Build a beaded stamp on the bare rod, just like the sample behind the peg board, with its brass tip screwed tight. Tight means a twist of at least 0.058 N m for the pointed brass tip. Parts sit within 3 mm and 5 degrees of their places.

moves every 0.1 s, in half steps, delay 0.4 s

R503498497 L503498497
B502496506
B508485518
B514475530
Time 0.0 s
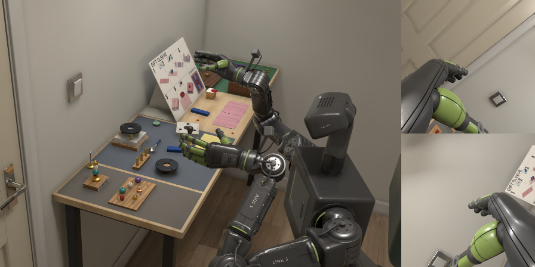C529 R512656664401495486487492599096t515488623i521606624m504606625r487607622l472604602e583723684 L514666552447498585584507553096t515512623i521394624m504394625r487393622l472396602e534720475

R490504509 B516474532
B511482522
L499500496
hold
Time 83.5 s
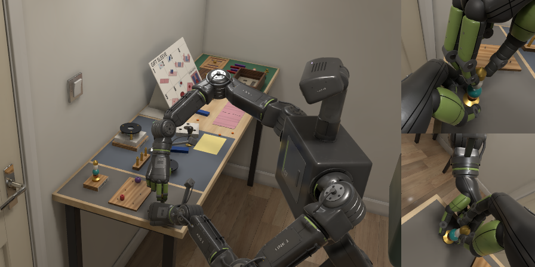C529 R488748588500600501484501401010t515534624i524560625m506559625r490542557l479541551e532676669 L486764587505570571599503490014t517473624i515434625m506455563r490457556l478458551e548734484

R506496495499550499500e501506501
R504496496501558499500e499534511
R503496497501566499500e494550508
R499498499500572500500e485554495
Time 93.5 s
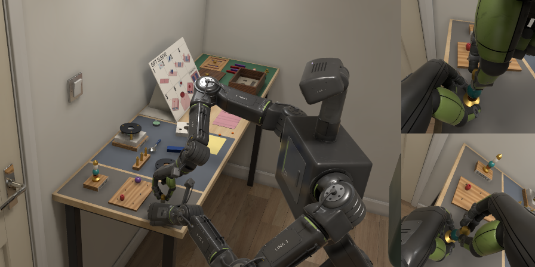C529 R488747587499600499421500562010t515534624i523560625m506559625r490543556l478542550e517680645 L486764587505570571599504490014t517473624i515434625m506455563r490457556l478458551e548734484

R503498497500544497500
hold
hold
R503500500500498500500t501508498i500496499m500497499
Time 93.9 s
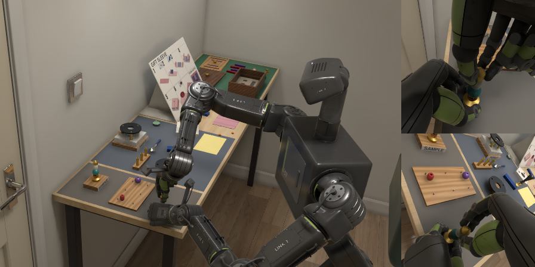C529 R487747587499600500471500596010t515534624i523560625m506559625r490543556l478542550e514676633 L486764587505570571599504490014t517473624i515434625m506455563r490457556l478458551e548734484

R503500500500494500500t500503499i500498499m500499499
R504498499500480500500t500499500i500501500m500501500
R503498497500462500500t500497500i499503500m500503500
R501498499500432500500t500495500i499505500m500505500e510480529
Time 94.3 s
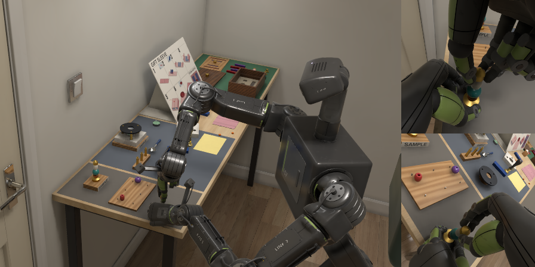C529 R488747587500600500483500599010t515534624i524560625m506559625r490543556l478542550e513675629 L486764587505571571599504490014t517473624i515434625m506455563r490457556l478458551e548734484

R503498500499406501500t500495500i500505500m500507500r500499502l500499501
R504496499499396501500t500496500m500506500r500498506l501498505e524478568
R504496502499394501500i500501500m500504500r500499504l500498504
R504496502499394501500i500499500m500501500r500499503l501499506e540488588
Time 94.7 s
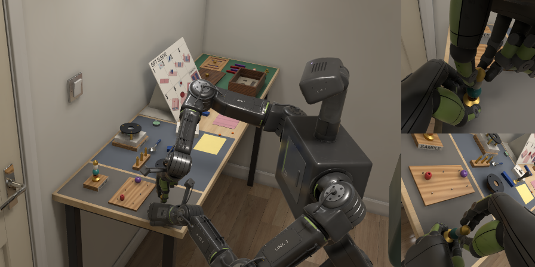C529 R488748587500600500454500589017t515532624i523564625m506562625r490543556l478542550e514672633 L486764587505570571599504490014t518473624i515434625m506455563r490457556l478458551e548734484

R504498502499396501500m500499500r500498504
R501496501499394501500l501500504e552500587
R501496501499396501500r500499503l500500502
R501496501499410501500r500500502
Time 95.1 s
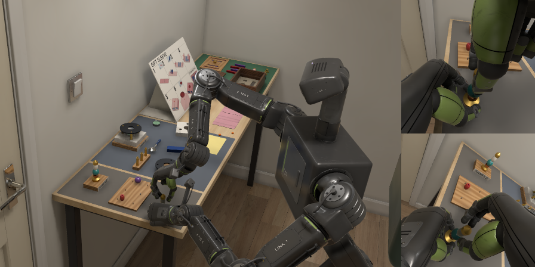C529 R488748587500600500404500529025t514528624i523567625m506568625r490541561l478539555e521669650 L486764587504571571599504490014t518473624i515434625m506455563r490457556l478458551e548734484

R500498503499424501500e527484527
R500498500499432501500r500501501e514462501
R499496499499442501500
R497496500499452501500e502480493 Lt498490497
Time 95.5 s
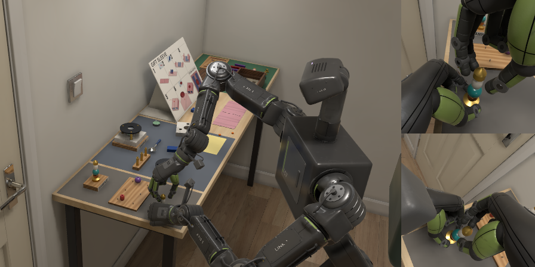C529 R489748587500600500411501455024t514528624i524566625m506567625r490539565l479539559e531669666 L486764587504571571599504490014t518473624i515434625m506455563r490457556l478458551e548734484

R497496500500458503500e500512506
R499498501500458503500e500546521
R501500501500454500500e501568528
R501500501500444500500e496580520
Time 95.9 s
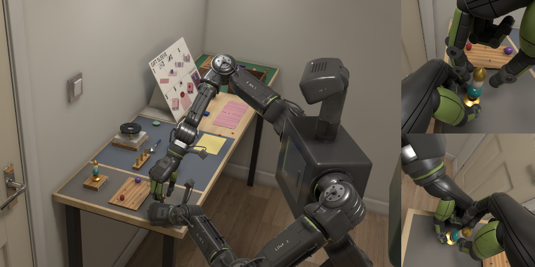C529 R488748588501600500439501421024t514528624i524566625m506567625r490540566l479539559e533662665 L486764587505570571599504490014t518473624i515434625m506455563r490457556l478458551e548734484

R503498500501436501500e490582507
R501498499501426501500e482578492
R500500500500412500500 Le501502501
R501500499499400501500
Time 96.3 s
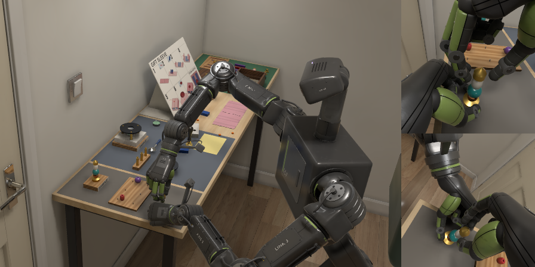C529 R488748588501600500471500404024t514528624i524566625m506567625r490540566l479539559e533675670 L486764587504571571599504490014t517473624i515434625m506455563r490457556l478458551e548734484

R502498496499394501500
R502496496500394500500e446506414
R502498496501392501500
R501498499500392503500e458492406
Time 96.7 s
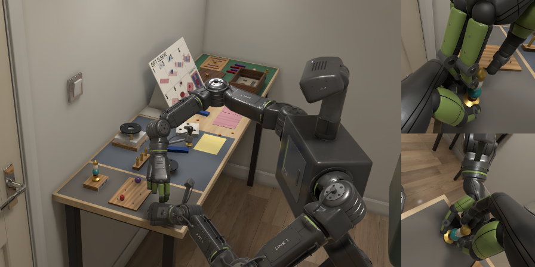C529 R488748588500600500535500406024t514528624i524566625m506567625r490540566l479539559e527688663 L486764587505570571599504490014t517473624i515434625m506455563r490457556l478458551e548734484

R501496499501394501500
R501498499503394503500e472486412
R503500497503394503500
R500496497500396503500e489486443
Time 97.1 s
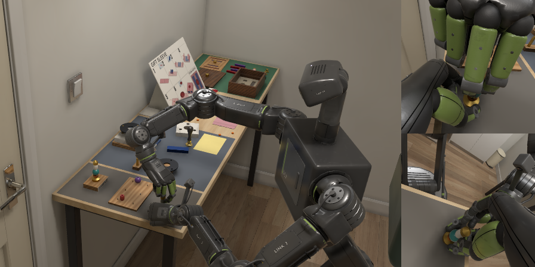C529 R488748588501600499592499460024t514528624i524566625m506567625r490540566l479539559e516689645 L486764587505571571599504490014t517473624i515434625m506455563r490457556l478458551e547735484

R500498497500412503500e494472457
R501496499501434501500
R503498500501464501500
hold
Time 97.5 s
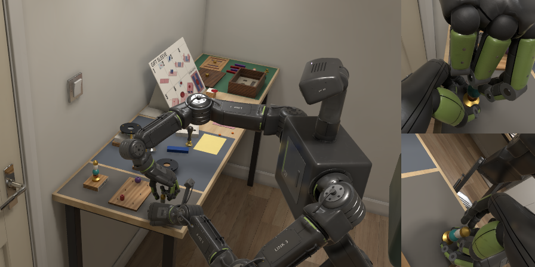C529 R487747587501600499593500537024t514528624i524566625m506567625r490540566l479539559e512686630 L486764587505570571599504490014t517473624i515434625m506455563r490457556l478458551e548734484

hold
hold
hold
Rt501504500i500495500m500496500
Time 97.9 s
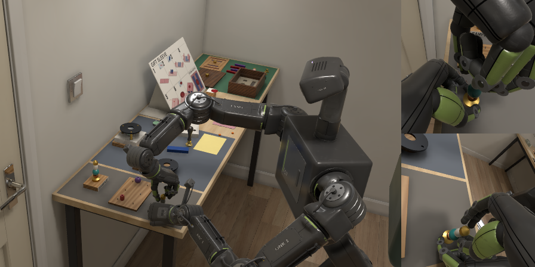C529 R487747587500600500577500564024t514528624i524566625m506567625r490540566l479539559e512683627 L486764587505570571599504490014t517473624i515434625m506455563r490457556l478458551e548734484

R501496499500502500500
R501498499500504500500i500495500m500496500
R501498499500504500500t500503500i500495500m500496500
R503498500500504500500i500495500m500496500
R503498500500504500500t500503500i500500499m500495500
R501498499500506500500t500499500i500500499m500495500
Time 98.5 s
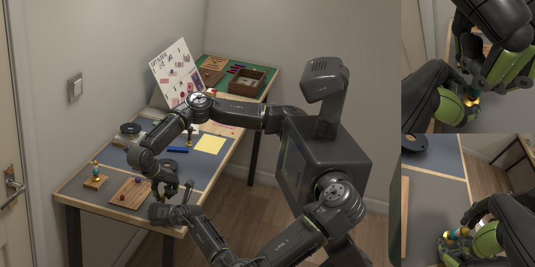C529 R487747587500600500578500563017t515531624i524562625m506563625r490540566l479539559e512683626 L486764587505570571599504490014t517473624i515434625m506455563r490457556l478458551e548734484

R501498499500510500500t500502499i499496499m500499499
R501498501500524500500t500507498i499493499m500498498r500500498l500500499e499496499
R501498501500542500500t501509498r500500497l501500497
R500498500501566501500t501508498
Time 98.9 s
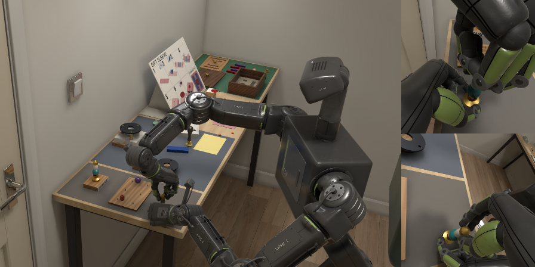C529 R487747587500600500580500560013t515532624i524560625m506560626r490540566l479539559e512683627 L486764587505570571599504490014t517473624i515434625m506455563r490457556l478458551e548734484

R501498501500584500500m500497499r500500497
R501498501500596500500r500500497l500500498e513508553
R503498503500602500500t502507498l500500498
R503498503500604500500t503508498i499494498m499496498r500500497l500501498e525500578
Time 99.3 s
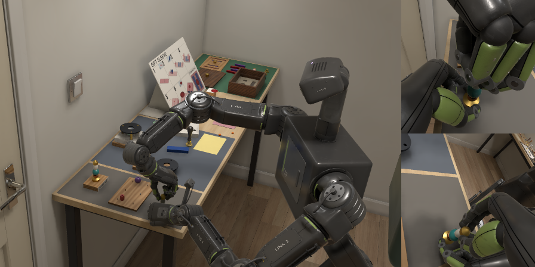C529 R487747587500600500592500539011t514533624i524558626m506559625r490540564l479539557e512684629 L486764587505570571599504490014t517473624i515434625m506455563r490457556l478458551e548734484

R501498501500604500500t503510497m499495498l500501498
R501496501500604500500r500501497l500501498
R503496503500604500500i498494498l500501498e547490587
R503496500499606501500i498493498l500501498 Le501494501
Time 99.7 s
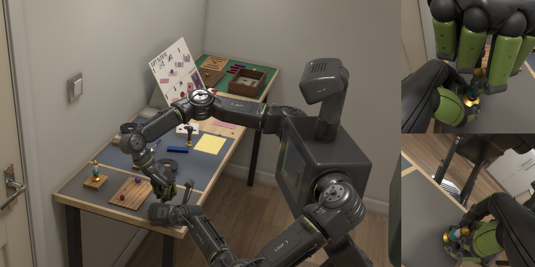C529 R487747587500600500594500467010t514533624i524558626m507559625r490540560l479540555e516685644 L486764587505570571599504490014t517473624i515434625m506455563r490457556l478458551e548735484

R503498497499604501500m500497499r499501499e551474568
R506498497499594501500
R504494499500582500500e530456527
R504496496500574500500r500501499
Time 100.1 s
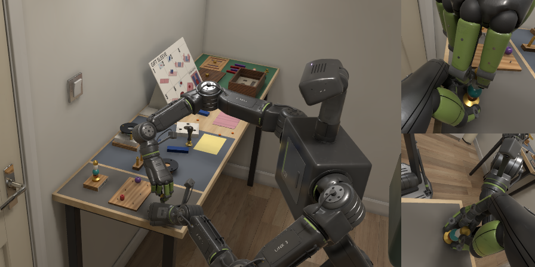C529 R487747588500600501542501409010t515534624i524558626m506558624r491541557l478541552e526683662 L486764587505571571599504490014t517473624i515434625m506455563r490457556l478458551e548734484

R504494496500562500500e510442496
R506494495499552499500e505458493
R506496495499550499500e503488500
R507496496500552500500e504518510 Lt500490499
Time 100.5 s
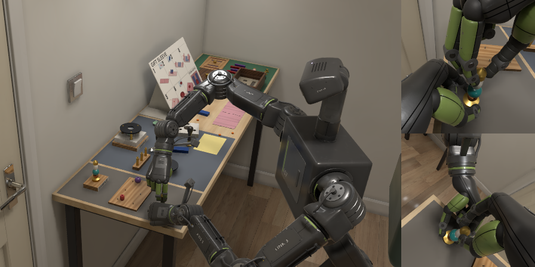C529 R488748588501600501475501403010t515534624i524559626m506559625r490542557l478542551e533674670 L486764587505570571599504490014t517473624i515434625m506455563r490457556l478458551e548734484

R504498499501560499500e499540511
R501498499501566499500e491548502
R500498497501574499500
R500498497501586499500
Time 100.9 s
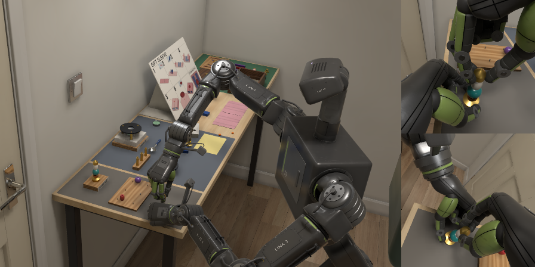C529 R488748588501600500439500421009t515534624i524558626m506559625r490542556l478542551e534671670 L486764587505570571599504490014t517473624i515434625m506455563r490457556l478458551e548734484

R502498496501596499500
R502500496503602500500e442502418
R502500496504606499500
R502500496503608497500e448506407
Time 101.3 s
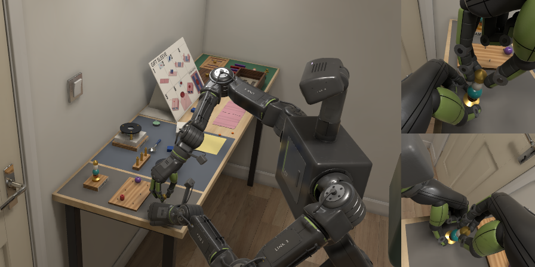C529 R488748588501600500411500455009t515534624i524558626m506559625r490542556l478542551e532677669 L486764587505570571599504490014t517473625i515434625m506455563r490457556l478458551e548734484

R503500497503606497500
R503500497503608497500e466504412
R503502497503604497500e476474414
R503500497503588497500e485460424
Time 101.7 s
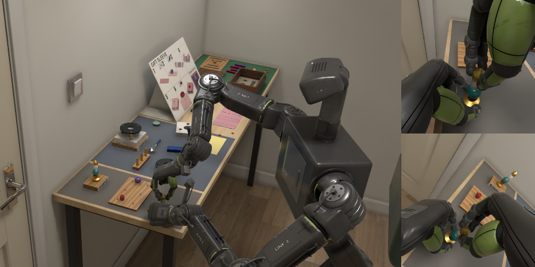C529 R488747587500600499404500528009t515534624i524558626m506559625r490542556l478542551e521679654 L486764587505571571599504490014t517473625i515434625m506455563r490457556l478458551e548734484

R503498497501570499500e493468444
R503500497500540497500 Lt498489497
R503500500500514497500
hold
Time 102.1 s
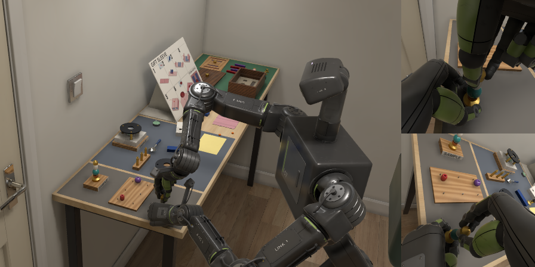C529 R487748587499600499452500588009t515534623i524558626m506559625r490542556l478542551e514678636 L486764587505570571599504490014t518473625i515434625m506455563r490457556l478458551e548734484

hold
R503500497500498500500t502506499i499494498r500501500
R503500497500494500500t501502500i500498500m500499500r500501500
R503498497499480499500t500499500i500501500m500501500r500499500
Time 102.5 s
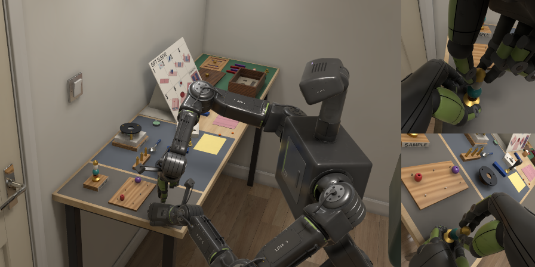C529 R488747587500600500483500599009t515534624i524558626m506559625r490542556l478542551e513674629 L486764587505570571599504490014t518473625i515434625m506455563r490457556l478458551e548734484

R501500499499462499500t500497500i500503500m500503500r500499500
R503500500499432501500t500495500i500505500m500505500e510480529
R503498500499406501500t500494500i500508499m500507500r500500503l500499501
R504496499499396501500t500497500i499507498m501506500r500499504l501498505
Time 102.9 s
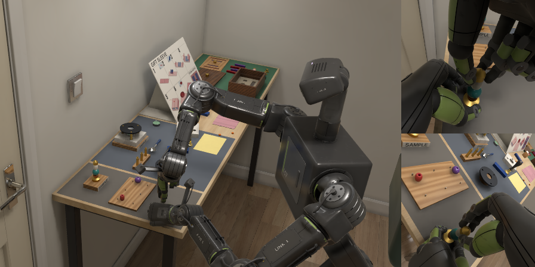C529 R488747587500600500480500598010t515534624i525559626m506559625r490543556l478542551e514674630 L486764587505570571599504490014t517473625i515434625m506455563r490457556l478458551e548734484

R504496499499396501500i499503499m501504500r500499507l500499504e529484574
R504496502499394501500i499500500m501501500l500499503
R503496503499394501500t500499501i500498501m500499501r500499504l500500502e547494590
R503498503499394501500m500499500r500500502e552518596
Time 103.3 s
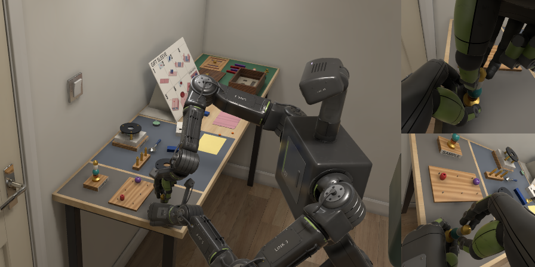C529 R488748587500600500438500578020t515529624i525564626m505564625r490542557l478541551e516670636 L486764587505570571599504490014t518473624i515434625m506455563r490457556l478458551e548734484

R501496501499398501500m500499500r500500502l500500502
R500496503497410503500
R500498503497422503500l500500502
R499498501499430501500
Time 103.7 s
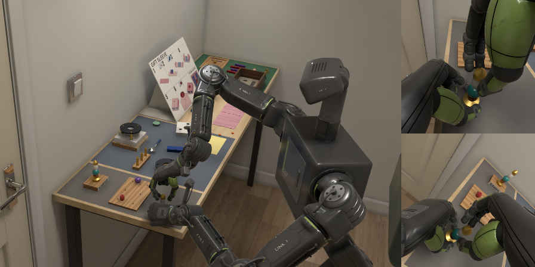C529 R488748587501600500400501500025t515527624i524567626m506567625r490540564l478540556e526669659 L486764587505570571599504490014t518473624i515434625m506455563r490457556l478458551e548734484

R497496500499438501500l501500501
R497494500500446503500
R497496500500450503500l501499501e500520506
R500498500501450501500e499552514
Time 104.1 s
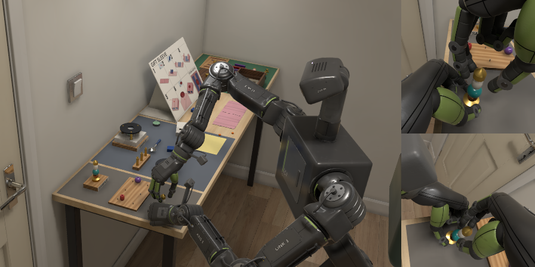C529 R488748588500600500418500443025t515527625i524566626m507567625r490540566l478540558e533670668 L486764587505571571599504490014t517473624i515434625m506455563r490457556l478458551e548734484

R501500501500444500500e496570514
R501500501500436500500e491576505
R501500501499432501500e483568491
R503500500501420501500
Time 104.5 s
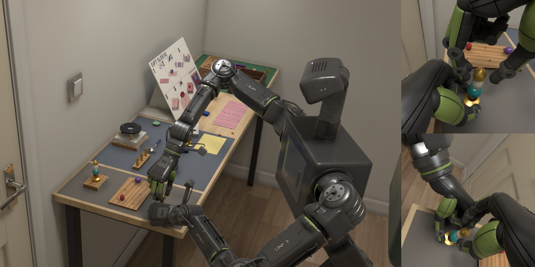C529 R488747588500600500449500414025t515527625i524566626m507567625r490540566l479539559e534669669 L486764587505570571599504490014t518473624i515434625m506455563r490457556l478458551e548734484

R501498499501404501500
R502500496500394500500
R500500497499394501500
R500498497499394501500e452504411
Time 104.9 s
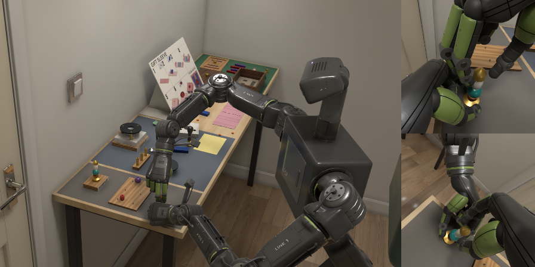C529 R488748588501600500500500400025t515527625i524566626m507567625r490540566l479539560e530686668 L486764587505571571599503490014t517473624i515434625m506455563r490457556l478458551e548734484

R503498497501394501500e454490404 Le499504501
R503498497503394503500
R501500499503394503500e470488414
R500496500501394501500 Lt497490498i502511497
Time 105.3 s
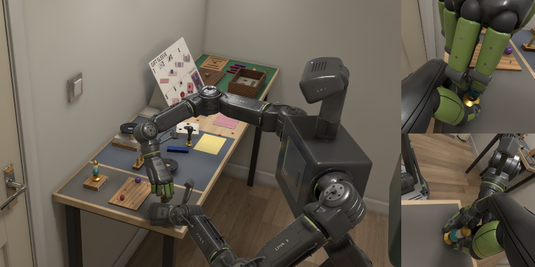C529 R487748588500600499564499423025t515527625i524566626m507567625r490540566l479539560e522691656 L486764587505570571599504490014t517473624i515434625m506455563r490457556l478458551e548734484

R501496499501396501500e486482437
R501498499501408504500e491468451
R501498499501424504500
R501498499501454501500
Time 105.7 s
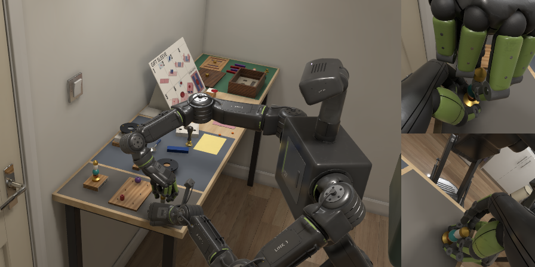C529 R487748587500600499600499492025t515527625i524566626m507567625r490540566l479539560e514689637 L486764587505570571599504490014t518473624i515434625m506455563r490457556l478458551e548735484

R500496500
hold
hold
hold
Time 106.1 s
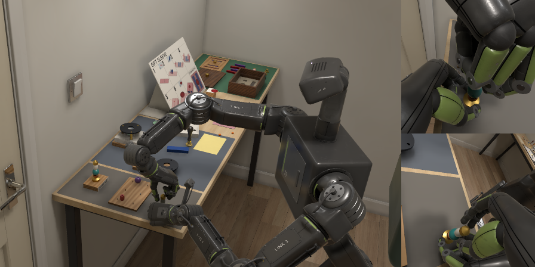C529 R488748587500600500580500560025t515527625i524566626m507567625r490540566l479539560e512684627 L486764587505570571599504490013t517473625i516434625m506455563r490457556l478458551e548734484

R503498500500500500500
Rt500507500i500494500m500495500
R503498500500502500500
Rt500507499i500494499m500495500
R503498500500504500500t500506499i500493499m500495500
Rt500501499i500499499m500495500
